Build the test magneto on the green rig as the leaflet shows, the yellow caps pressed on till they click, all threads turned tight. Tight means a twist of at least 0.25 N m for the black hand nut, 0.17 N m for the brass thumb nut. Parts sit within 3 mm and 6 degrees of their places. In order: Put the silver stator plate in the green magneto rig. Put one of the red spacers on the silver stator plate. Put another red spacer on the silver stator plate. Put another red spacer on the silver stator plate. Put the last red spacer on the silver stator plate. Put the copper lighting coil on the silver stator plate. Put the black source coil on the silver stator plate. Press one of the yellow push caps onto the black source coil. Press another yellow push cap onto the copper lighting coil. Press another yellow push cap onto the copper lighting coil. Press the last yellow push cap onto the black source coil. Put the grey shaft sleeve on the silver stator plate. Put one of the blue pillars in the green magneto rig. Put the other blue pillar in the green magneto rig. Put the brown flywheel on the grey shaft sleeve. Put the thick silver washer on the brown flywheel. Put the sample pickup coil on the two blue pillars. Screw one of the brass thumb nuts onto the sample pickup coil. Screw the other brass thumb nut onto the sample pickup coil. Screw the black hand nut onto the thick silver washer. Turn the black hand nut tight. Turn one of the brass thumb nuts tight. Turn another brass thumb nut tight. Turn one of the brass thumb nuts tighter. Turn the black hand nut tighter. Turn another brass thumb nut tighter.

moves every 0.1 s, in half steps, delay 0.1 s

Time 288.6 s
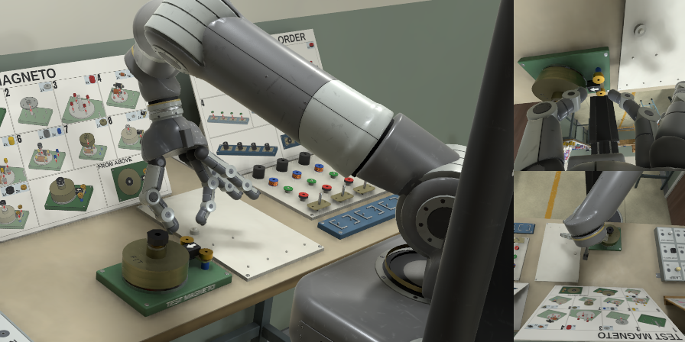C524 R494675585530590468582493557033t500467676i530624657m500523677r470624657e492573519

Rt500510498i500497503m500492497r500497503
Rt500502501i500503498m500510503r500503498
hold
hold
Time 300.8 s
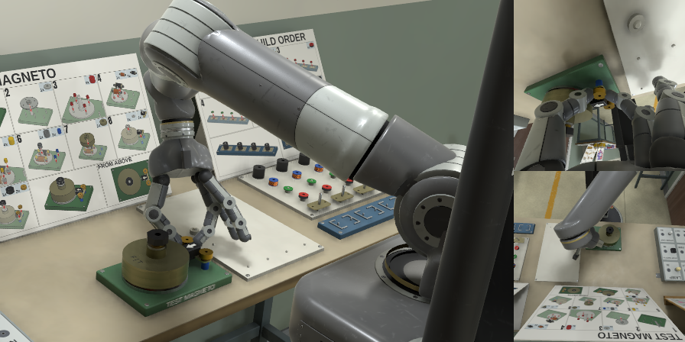C524 R494685585515590458598493520017t500479675i530598675m500519677r470596676e492580525

R505500503500552500500
R505502503500548500500
R504502501500530502500
hold
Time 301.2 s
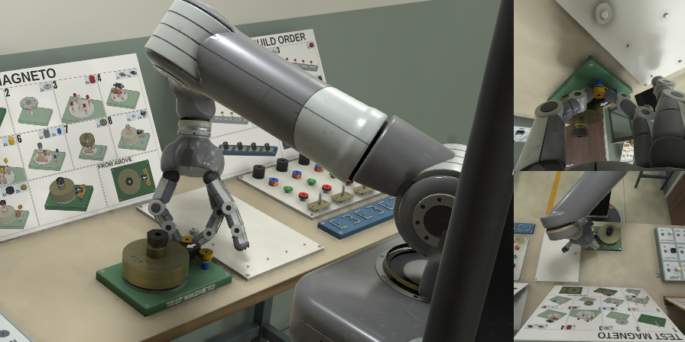C524 R495685585500590456599492485017t500478676i530597676m500518676r470596676e492581526

hold
R501502496500502500500t500521491m500473488r500499500
Rt500507498m500490497
Rt500499500m500501500r500501500
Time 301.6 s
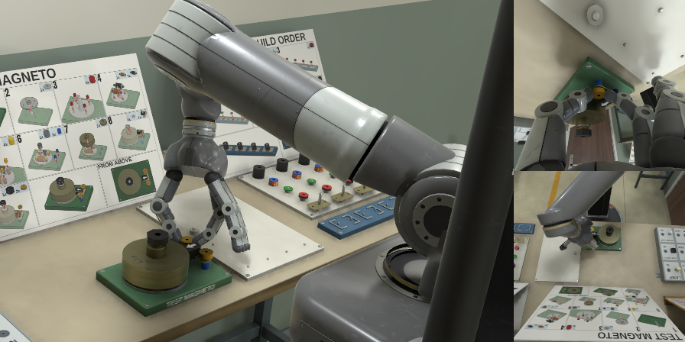C524 R495685585499590456598493484017t500478676i530597676m500518676r470595676e492581526

Rt500498500m500502500r500501500
Rt500497500m500503500
Rm500503500
R500502500
hold
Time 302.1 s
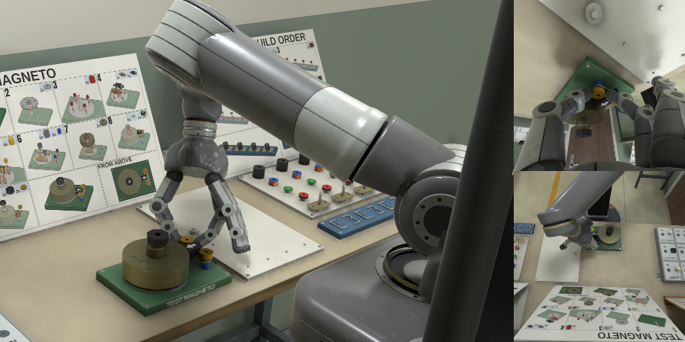C524 R495685585499590456598493483025t500474676i530597676m500522676r470596676e492581526

R500498500m500502500
R500484500
R500466500500498500500t500499500i500508496m500501501r500508496
R500452498504490501500i500516491m500501501r500517490
R501448494508478500500i500516490m500501501r500519488
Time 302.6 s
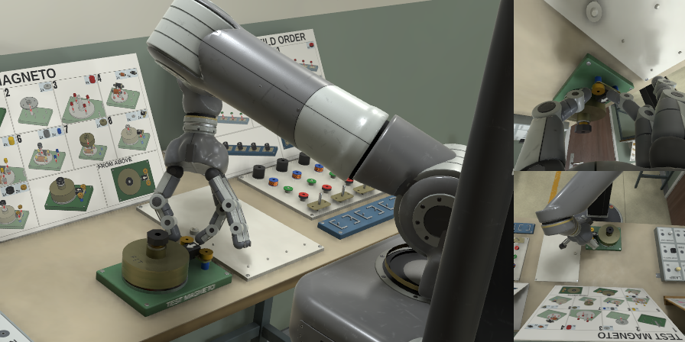C524 R495680585500590456599493485027t500473676i530602673m500524677r470601674e493576524

R505462489515458499500i500511492m500501501r500516489
R508482485521440499500i500505496m500501501r500512491
R508496483524432502500i500506495r500508493
R508500483525430506500i500507495r500505496e493466412
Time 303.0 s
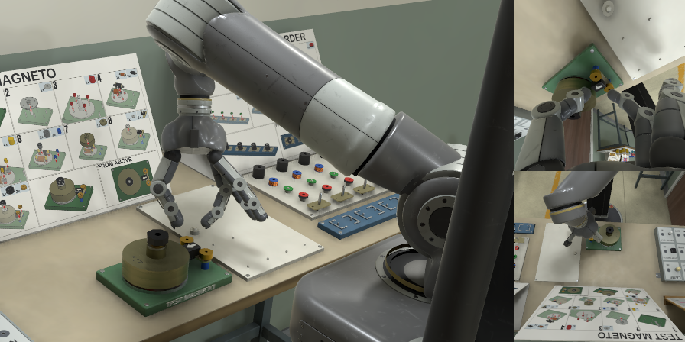C524 R496674583512595470598494519029t500473676i530613667m500525678r470621660e491568511

R513500482525428508500e501462414
R513502482524428512500i500505496e515450423
R512502484523428516500i500507494e529438439
R514502485520430519500e544428461
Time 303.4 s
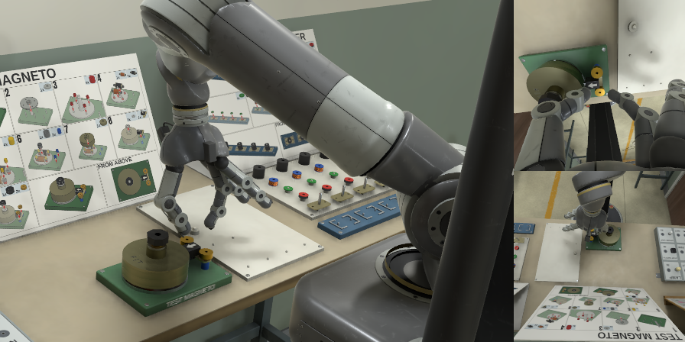C524 R499674580512599495575494566029t500473676i530619662m500525678r470624657e495557495

R516502483516430520500i500504496
R516504485513430522500
R515502487511434523500i500502498
R515502489507440522500i500503497
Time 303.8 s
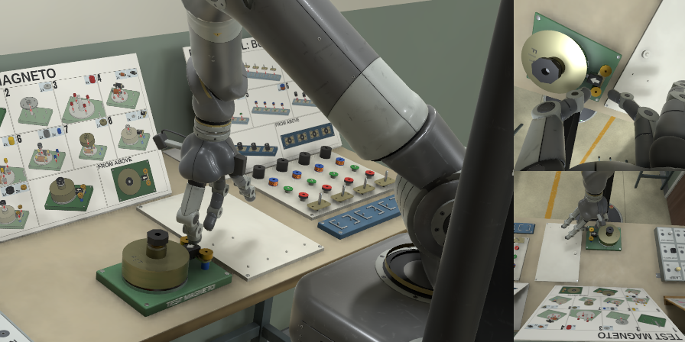C524 R501675577495599509531494595029t500473676i530621660m500525678r470624657e510539498

R515502491503444519500
R512504493502448519500i500504496e561470560
R508512494500460516500
R505522497498476510500
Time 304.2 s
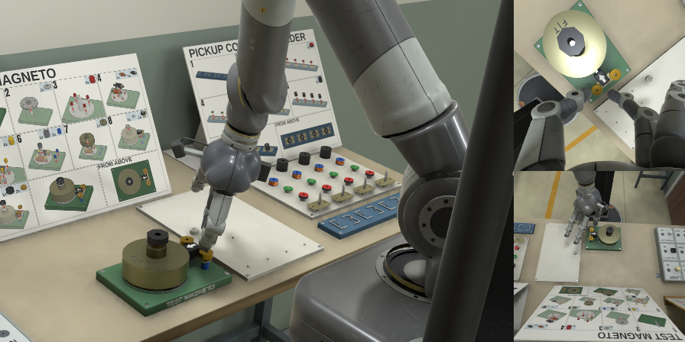C524 R504676575477597505491492599029t500473676i530621660m500525678r470624657e524531511

R502520499499490504500
R500510500500498502500
hold
hold
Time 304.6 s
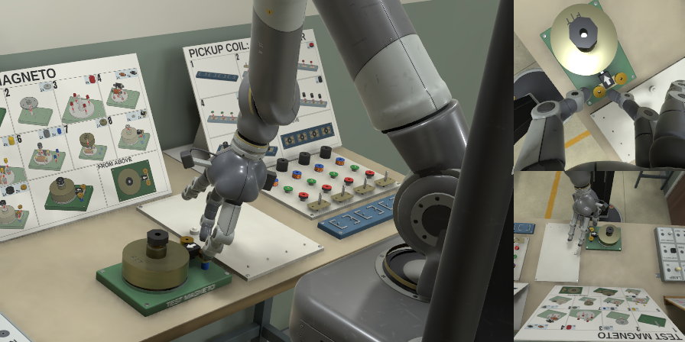C524 R504679575473596503484493598029t500473676i530621660m500525678r470624657e524533514

R500502500
R500514500
R501526502
R501528504
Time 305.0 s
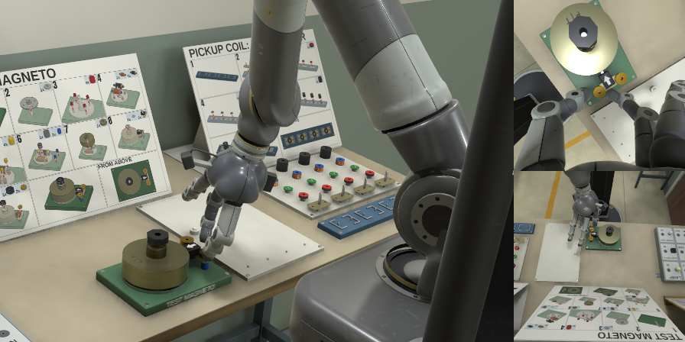C524 R504681575473596503484493598029t500473676i530621660m500525678r470624657e522534516

R500520502
R500510498
hold
hold
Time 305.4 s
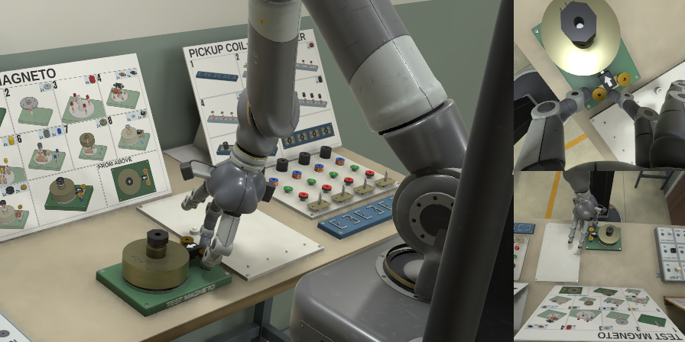C524 R504685575473596503484493598029t500473676i530621660m500525678r470624657e521536518

hold
Rt500506500i500504497m500495500
hold
Rt500506500m500494500
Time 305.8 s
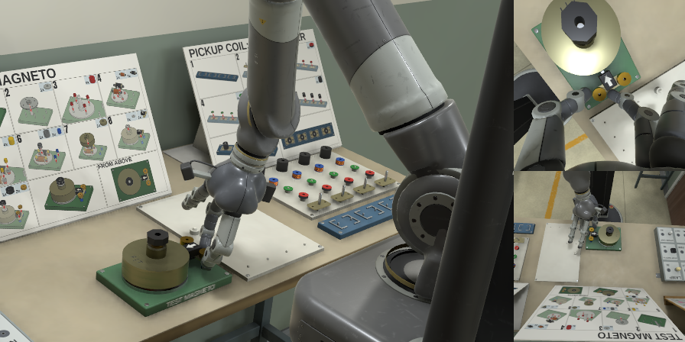C524 R504685575473596503484492598025t500476676i530623658m500525679r470624657e521536518

Rt500501500m500494500
R498504500498498500500m500493499
R498504500t500500499m500492499
R499504498
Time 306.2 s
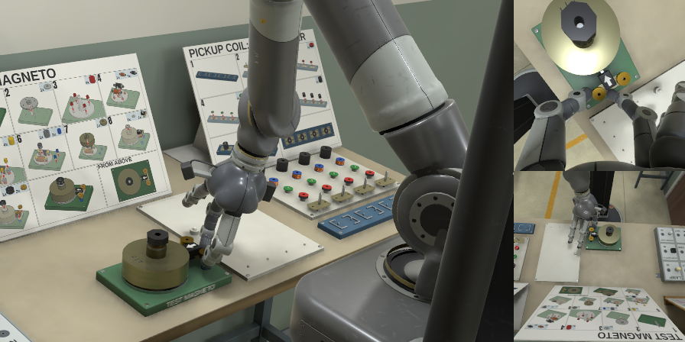C524 R504684575473596503484492598025t500475677i530625657m500523679r470624657e521536518

Rm500493499
Rm500492499
hold
Rm500492499
Rm500491499
hold
Rm500491498
Rm500490498
hold
hold
Rm500490498
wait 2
Rt500507498i500499501m500487495
Rt500517494i500494505m500472487r500495504
Rt500527488i500493506m500459477r500493506
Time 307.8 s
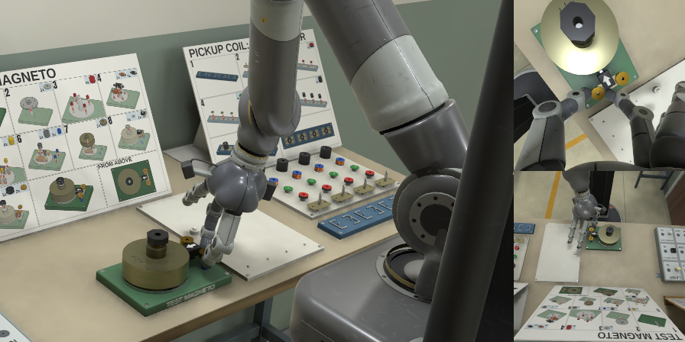C524 R504684576473596503484492598020t500475676i530624657m500518679r470624658e522536518

Rt500528487i500492506m500457475r500492506
R499504496498502500500i500492506m500458476r500492506
R499504496498504500500i500492506r500492506
R499504496498506500500t500526488i500492505r500492505
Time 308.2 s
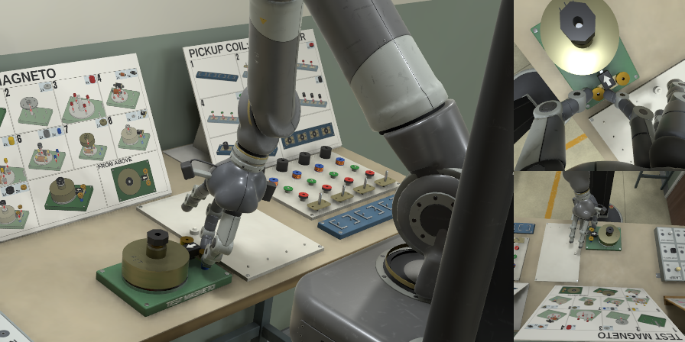C524 R504684576473596504485492599017t500477675i530614665m500517678r470614665e521536518

R499504496498512500500i500492505r500492505
R499504496496520499500i500492505r500492505
R499504494496526499500i500492505r500492505
R499504494498532500500i500492504r500492504
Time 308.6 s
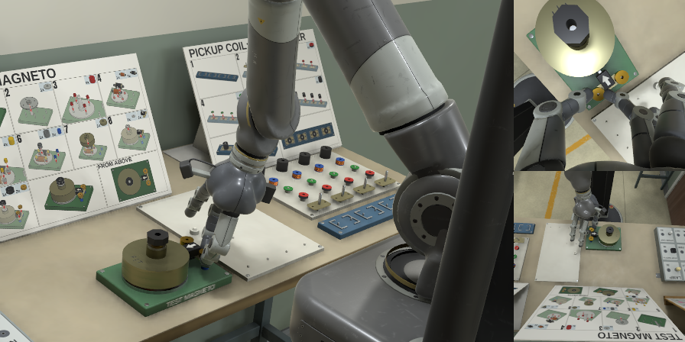C524 R504684575474596506497493600016t500477675i530604672m500517678r470604672e521535516

R499504494498538500500
R499504494498542500500i500496502m500458477r500496502e480504471
R499502496500546500500t500525489i500496501r500496501
R497502495500550500500
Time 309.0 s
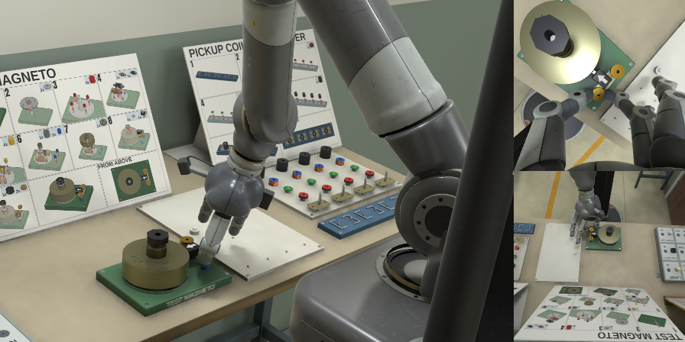C524 R504685575477596513525493596016t500478675i530597675m500517678r470597675e518536510

R497502495500548500500
R497502495500536500500
R499502498500518500500
R499502498
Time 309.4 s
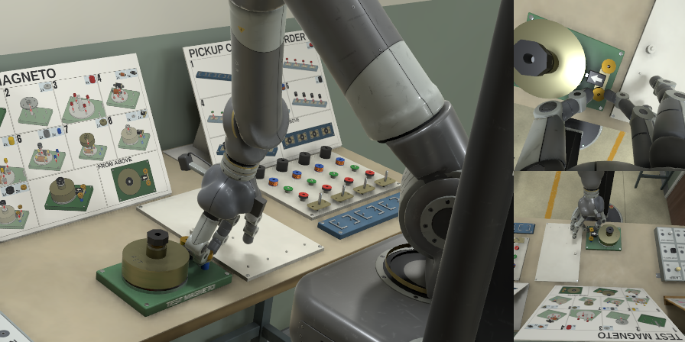C524 R504684575482596520553492584016t500478675i530594676m500517678r470594676e515537505

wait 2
Rt500513495m500477490
Rt500499500m500499500
Rt500498500m500501500
Rt500497500m500502500
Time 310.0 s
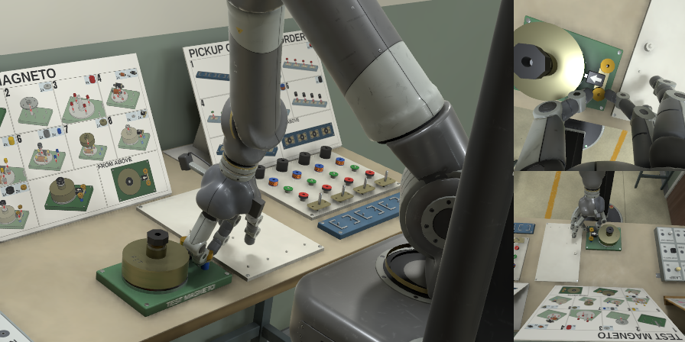C524 R504685575482596520553492584020t500476675i530594676m500520679r470594676e515537505

Rt500497500m500502500
Rt500495500i500509496m500506499r500509496
Rt500497501i500519490m500506499r500519490
Rt500499501i500518490m500504499r500518490
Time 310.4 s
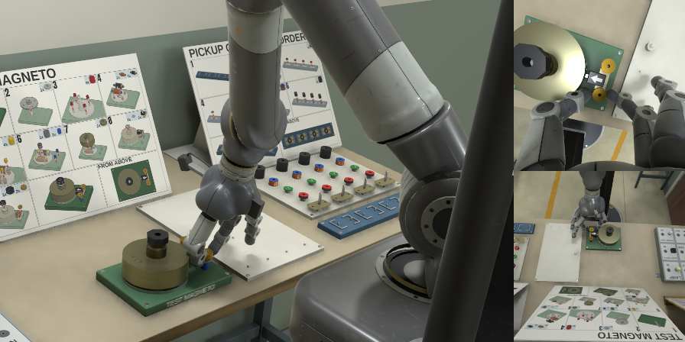C524 R504685575482596520554493584029t500473675i530603672m500525678r470603672e515537505

R500500500498488500500i500515490m500501500r500515490
R500500500498464500500t500499501i500512491r500512491
R503500503500442500500i500510493r500510493
R503500505500430500500i500507495r500507495e520498544
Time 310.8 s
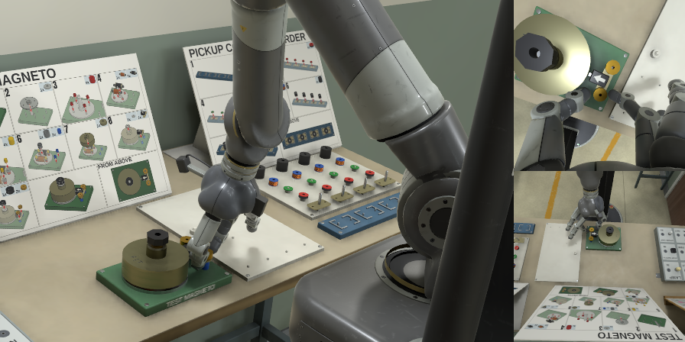C524 R504685574478596514531493595031t500472676i530621660m500526678r470621660e518536510

R501500504500430500500
R500500502500436500500t500501500i500501499r500501499
R501500502500454502500
R500500500498480501500
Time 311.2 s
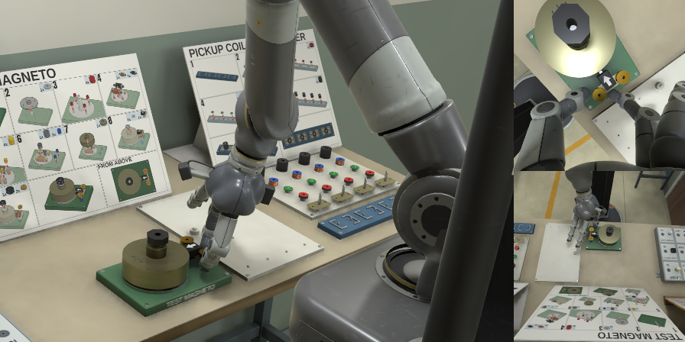C524 R504685575473596503485492599031t500472676i530623659m500527678r470623658e521536518

Ri500502498r500502498
Ri500503497r500503497
Rm500498500
Rt500506500i500502498m500494500r500502498
Rm500495500
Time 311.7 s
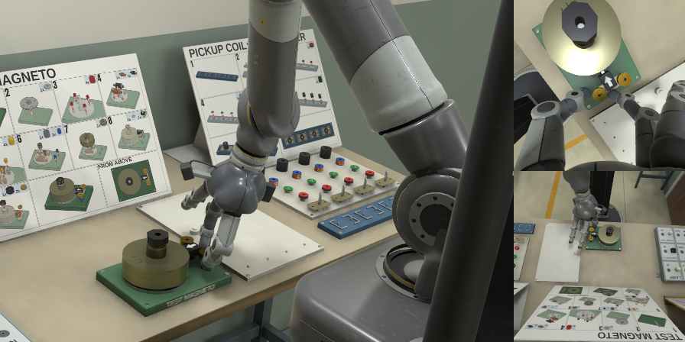C524 R504685575473596502484493598031t500473676i530622659m500526678r470622659e521536518

Rt500506500m500494500
Rt500501499i500503497m500493499
hold
Rt500500499m500493499
hold
Rm500493499
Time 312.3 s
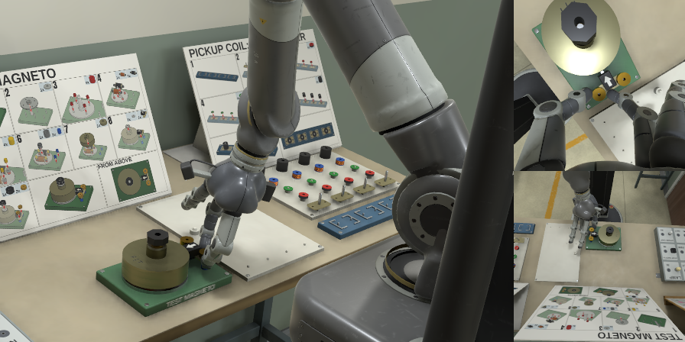C524 R504684575473596503484492598023t500476676i530621660m500522679r470621660e521536518

hold
Rm500493499
hold
hold
Rm500493499
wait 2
Rm500493499
hold
Rm500493499
Rm500492499
hold
Rm500492499
Rt500501500m500491499
Rm500495498
Rt500511497i500502498m500480492r500501499
Rt500521492i500498501m500466483r500498502
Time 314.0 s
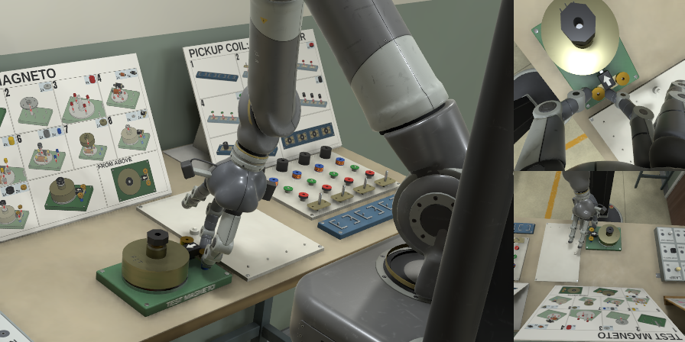C524 R504684575473596503484492598019t500476676i530621661m500518679r470621660e522536518

Rt500527487i500495504m500457475r500494505
Ri500494505m500458476r500492506
R499506496498504500500t500526488i500495503r500492506
R499506496498508500500i500496502r500494504
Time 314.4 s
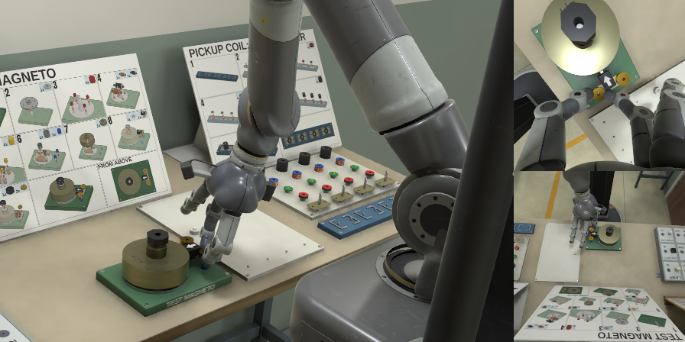C524 R504684575473596504485492599016t500478675i530611668m500517678r470613667e521536518

R499506496498512500500i500496502r500493504
R499506496498520500500i500492505r500494504
R499506496498528500500i500492505r500493504
R499506496498534500500i500492504r500494504
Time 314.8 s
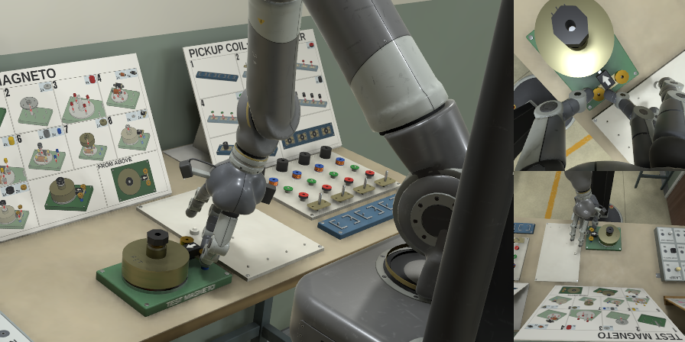C524 R504684575474596507499492600016t500478675i530603673m500517678r470605672e521535516

R499504496498538500500e481506477
R499504496498544500500i500497501m500458477
R499504496498548500500i500496502r500500499
R499504496500550500500
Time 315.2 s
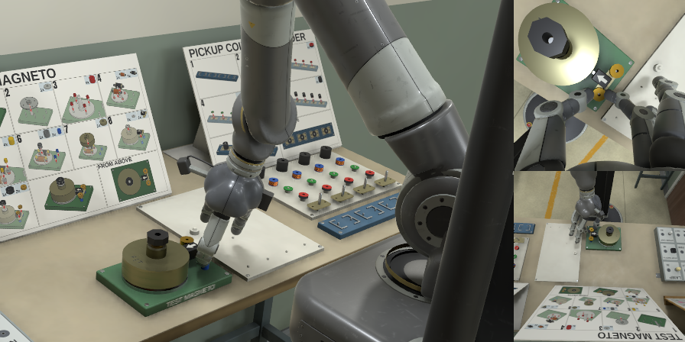C524 R504684575477596514530493595016t500478675i530598675m500518678r470601674e517536510

R497504495500548500500i500497501r500500499
R499504498500538500500r500496502
R499504498r500494503
hold
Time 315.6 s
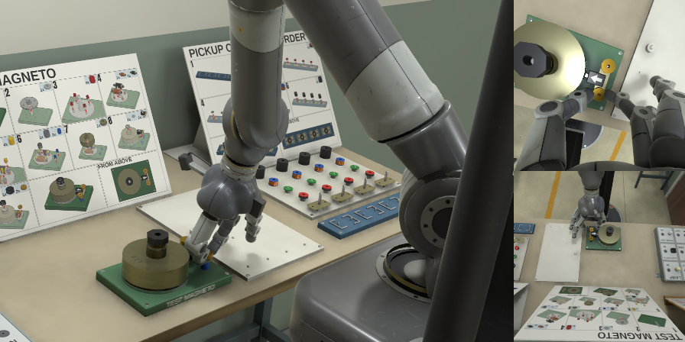C524 R504685575482596520553493585016t500479675i530595676m500518678r470598675e515536505

hold
Rt500513495m500477491r500499500
Rt500501500m500499500r500502499
Rt500498500m500501500
Rt500497500m500502500
Rt500496500m500502499
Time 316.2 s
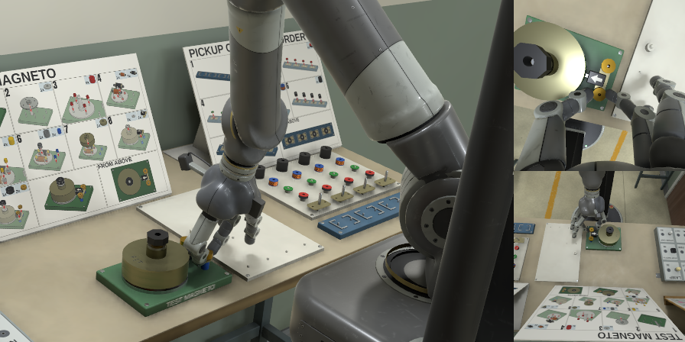C524 R504685574482596520553493585020t500477675i530595676m500521679r470597675e515537505

Rt500494500i500509496m500505499r500508496
Rt500496500i500519490m500506499r500516490
Rt500498501i500520488m500504500r500518489
R500500500500488500500i500516489m500501500r500516489
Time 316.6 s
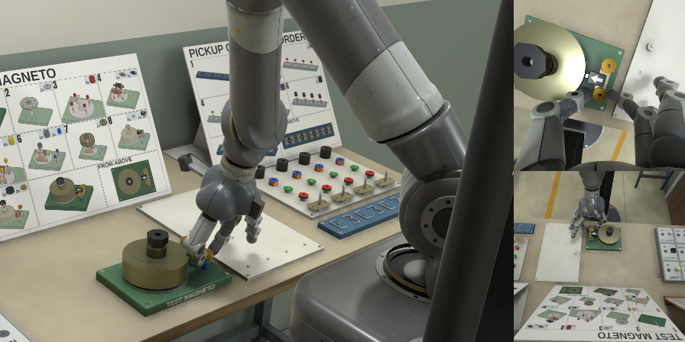C524 R504685575482596520553493584030t500473675i530608670m500526678r470608669e515537505

R500500500500464500500i500512491r500512491
R501500502500444500500i500508493m500499500
R503500505500432500500i500505496r500504496
R501500504500430500500i500502498r500502498
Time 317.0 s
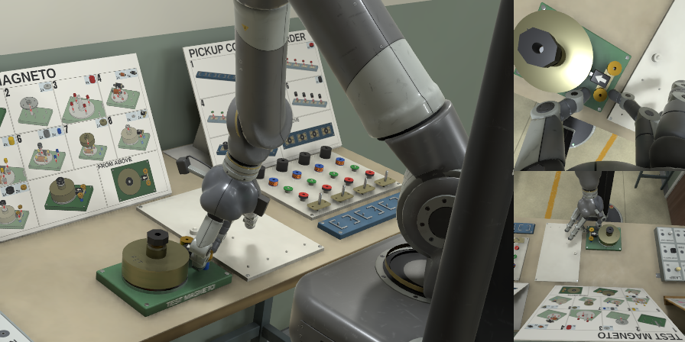C524 R504685575477596513524493597031t500472676i530622660m500526678r470623659e519536512

R501500504498436500500i500504496
R501498502498454500500i500503497
Ri500504497
R496500499500496502500
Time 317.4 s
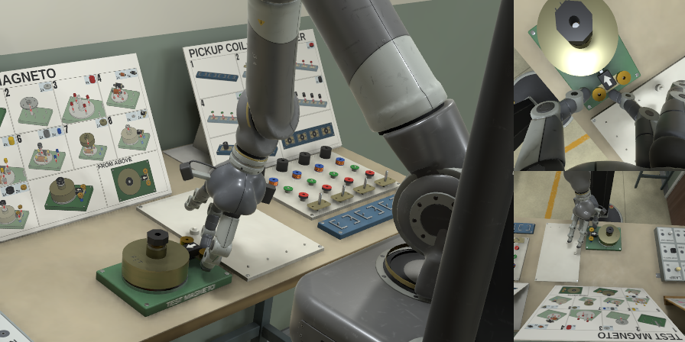C524 R504685575474596503484493598032t500472676i530622660m500527679r470624657e521536518

Ri500502498m500497499
hold
R497500497
hold
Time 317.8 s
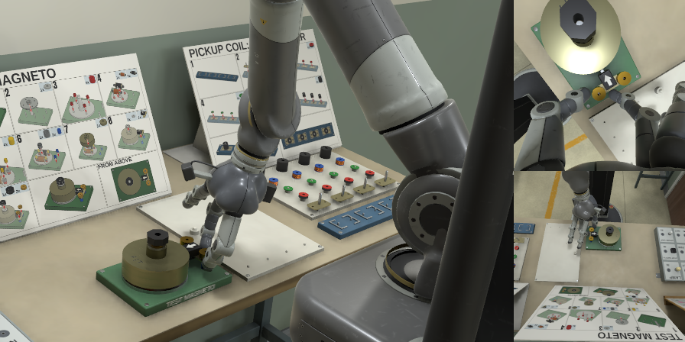C524 R504685575473596502484493598032t500472676i530625657m500528678r470624657e522536519

R495500497500500500500m500496499
R493498496
Rm500495499
hold
hold
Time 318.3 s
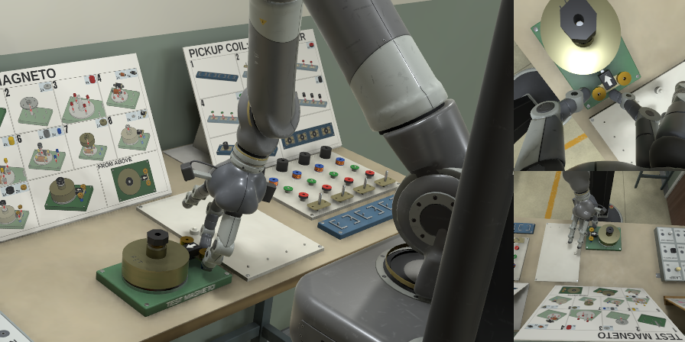C524 R504685575473596503483493598030t500472676i530625657m500525678r470624657e521536518

R500502498m500498500
Rt500506500m500495500
Rm500496501
Rt500506500m500495500
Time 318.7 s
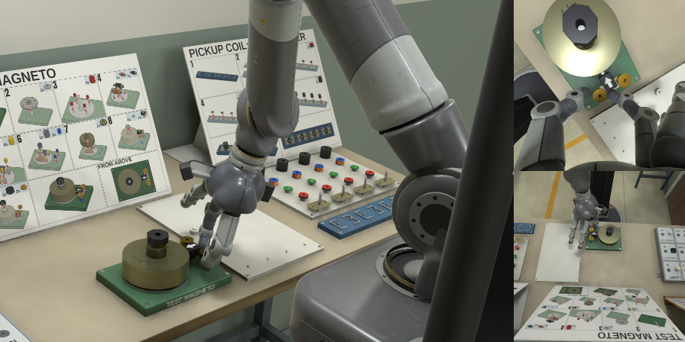C524 R504684575473596503483493598026t500474676i530625657m500524678r470624657e522536518

Rt500506500m500494500
Rt500501500
Rt500500499m500493499
Rm500492499
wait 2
Rm500492499
Rt500501500
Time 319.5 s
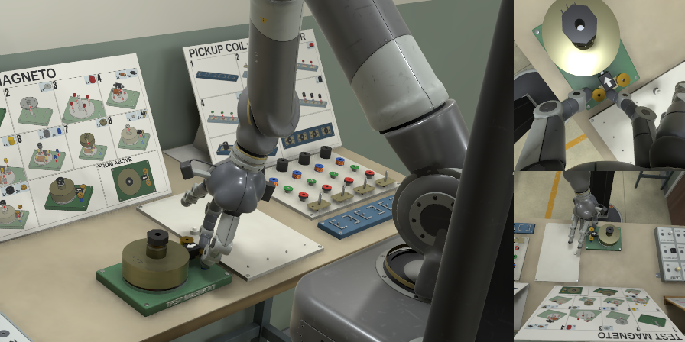C524 R504684575473596503483492598022t500475676i530625657m500521680r470624657e522535518

Rm500492499
Rm500491499
hold
Rm500490498
Rm500490498
Rt500504499m500491497
Rt500512496i500495504m500479491r500496504
Rt500522491i500493506m500465482r500493506
Rt500528487i500493506m500457475r500493506
R499506496498502500500i500492506m500458476r500492506e488508497
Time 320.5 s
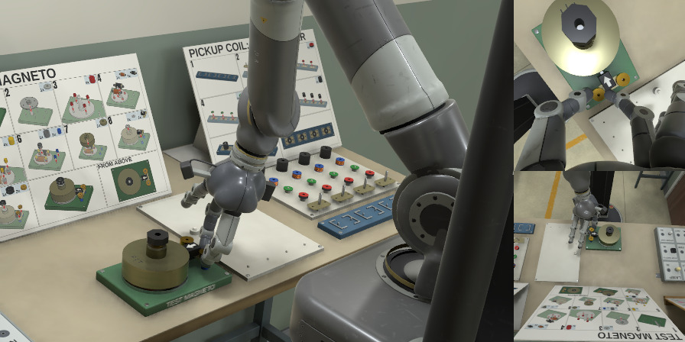C524 R504684575473596503483492598017t500478676i530620661m500518678r470619662e522535518

R499506496498504500500i500492506m500458477r500492506
R499506496498508500500i500492506r500492506
R499506496496514499500i500492505r500492505
R499506496496520499500i500492505r500493505
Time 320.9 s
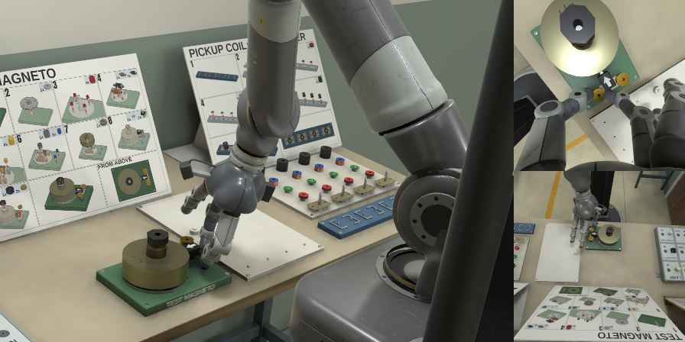C524 R504684575473596505488492599016t500478675i530610668m500518678r470610668e521536516

R499506496498526500500i500493504r500494503
R499506496498534500500i500493504r500496502
R499504496498540500500i500494503r500499500
R499504496498544500500r500496502
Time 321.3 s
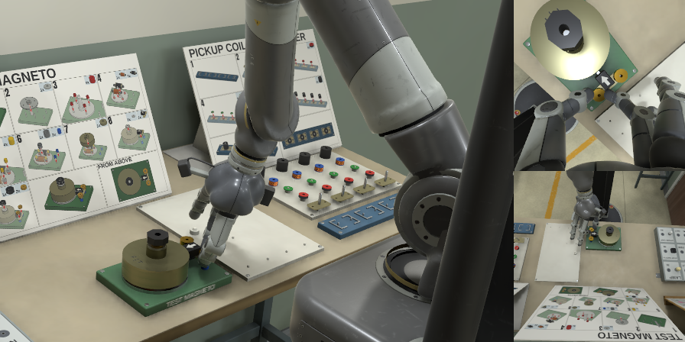C524 R504684575475596509508493599016t500478675i530601674m500518678r470603673e519536513

R497504495500550500500i500497501
R498504493500552500500i500497501r500495502
R497504495500550500500i500496501
R499504496498538500500r500497501
